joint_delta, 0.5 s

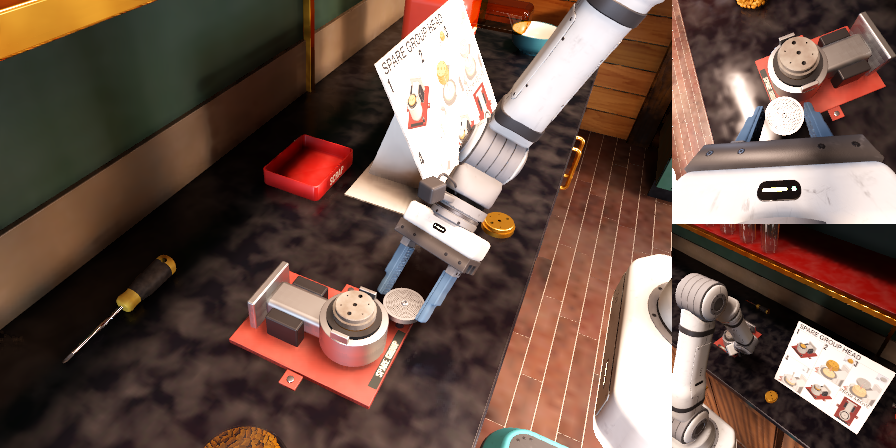R joints -8 20 139 88 36 34, 441 182 981, 20 62 -76, 95 -30 1, 56. Torso joints 547. Base. Camera 319 640 1506, 34 -68 -65, -88 -47 2

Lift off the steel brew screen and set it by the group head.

R497511498516499484490 B500500500
